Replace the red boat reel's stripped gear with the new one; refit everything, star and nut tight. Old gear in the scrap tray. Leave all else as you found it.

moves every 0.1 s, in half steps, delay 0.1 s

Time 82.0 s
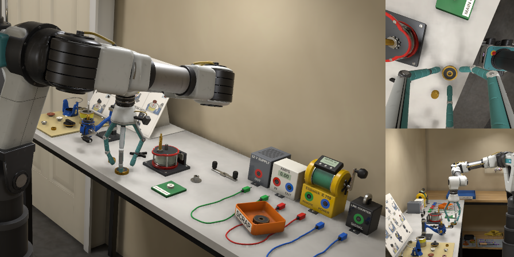C520 R456670634500600500416500446058t500465699i531518699m469518699e517580568

R499516498500500500500
hold
hold
hold
R497500500t500505500i496498500m505497500
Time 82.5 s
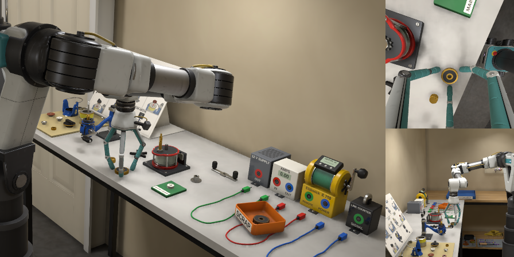C520 R456673634500600500416500446058t500465699i531518699m469518700e517582568

Rt500511500i491495500m510494500
R497502500t500511500i490494500m510494500
Rt500502500i498499500m503498500
Rt500504498i495497498m507496498
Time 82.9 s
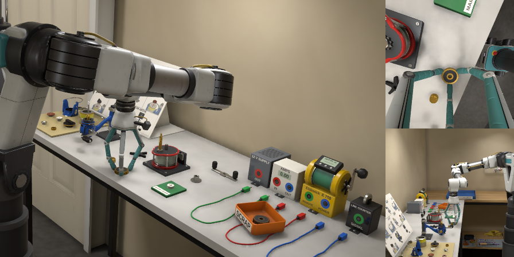C520 R456673634500600500416500446042t500474700i524514699m475514700e517582568

R499500498t500508497i489494496m512493496
R499496498t500510497i488493496m513492496
R499490498i489493497
R499474498t500508498m512493497
R497456500
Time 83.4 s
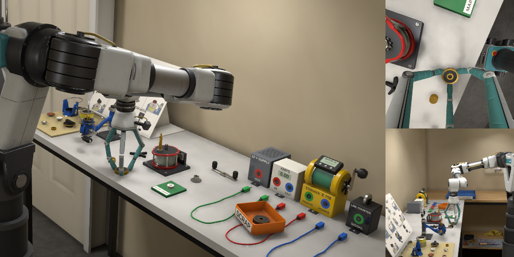C520 R456673634500600500416500446039t500475698i523513698m477513699e517582568

R497432500
R497420500
R497434500
hold
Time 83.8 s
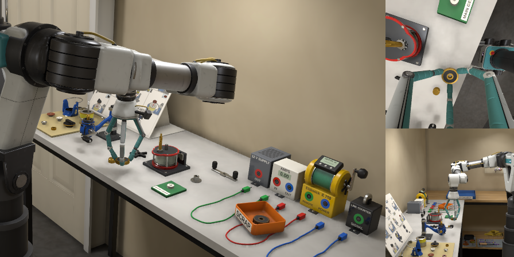C520 R456663634500600500416500446039t500475698i523513698m477513699e518578568

hold
hold
hold
R497460500500508500500
